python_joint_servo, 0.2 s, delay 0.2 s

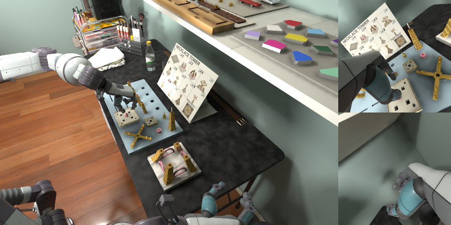R joints 39 20 46 121 34 -65 66, 648 -641 997, 90 31 -30, 32 -95 0, 45, tips 21 26 153, 30 91 154, 6 91 154. L joints 99 36 -77 122 37 -88 68, 670 5 847, 3 4 -100, -98 19 -2, 16, tips 21 -32 153, 23 -84 155, 9 -54 92. Torso joints 362. Base. Camera 372 -719 1540, 44 57 -70, 78 -63 -2
right.servo_j([0.679, 0.358, 0.796, 2.107, 0.585, -1.141, 1.157])
right.gripper.move(0.045)
right.move_thumb(0.021, 0.026, 0.153)
right.move_index(0.030, 0.091, 0.154)
right.move_middle(0.006, 0.091, 0.154)
left.servo_j([1.727, 0.635, -1.345, 2.129, 0.644, -1.529, 1.193])
left.gripper.move(0.016)
left.move_thumb(0.021, -0.032, 0.153)
left.move_index(0.023, -0.084, 0.155)
left.move_middle(0.009, -0.054, 0.092)
torso.move(0.362)
base.move(0.000, 0.000, 0.000)

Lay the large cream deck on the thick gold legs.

right.servo_j([0.681, 0.359, 0.796, 2.108, 0.581, -1.144, 1.159])
right.move_thumb(0.022, 0.025, 0.153)
left.servo_j([1.668, 0.723, -1.332, 2.143, 0.648, -1.426, 1.171])
left.move_middle(0.009, -0.054, 0.093)
torso.move(0.361)
